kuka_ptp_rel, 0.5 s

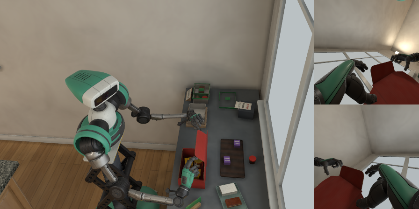R joints 24 17 -1 68 133 -74 -118, 557 -146 239, 56 81 -16, -19 31 93, 77, tips 15 1 124, 24 93 126, 6 93 125, -10 40 66, -21 39 60. L joints 26 14 2 65 129 -78 -117, 560 149 236, 55 -82 -14, 19 29 -94, 77, tips 15 -1 124, 24 -93 125, 7 -93 125, -10 -40 66, -21 -39 59. Torso joints 371. Base. Camera 658 -1231 1607, -19 75 -64, 98 17 -10

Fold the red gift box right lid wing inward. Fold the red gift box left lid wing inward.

R: PTP_REL {A1 0.02, A2 5.39, A3 -0.51, A4 2.67, A5 -6.38, A6 -4.29, A7 -9.12}
R: GRIP(81.6)
L: PTP_REL {A1 -0.32, A2 5.59, A3 -0.90, A4 3.39, A5 -6.07, A6 -3.93, A7 -8.86}
L: GRIP(81.9)
